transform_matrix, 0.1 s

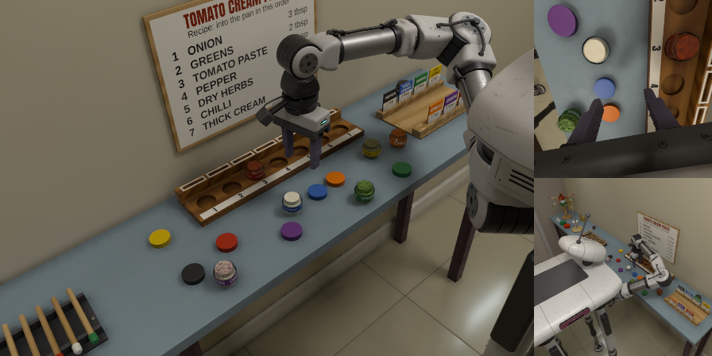R 604 134 808, 1 1 -100, 98 18 1, 58. Base. Camera 16 618 1379, 65 -43 -63, -61 -79 -8
matrix: -0.178 0.984 0.006 0.604 0.984 0.178 0.008 0.134 0.007 0.007 -1.000 0.808; gripper: 0.058
base: 0.000 0.000 0.000

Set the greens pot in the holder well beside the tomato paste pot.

matrix: -0.262 0.965 -0.002 0.557 0.965 0.262 -0.001 0.104 -0.001 -0.002 -1.000 0.807
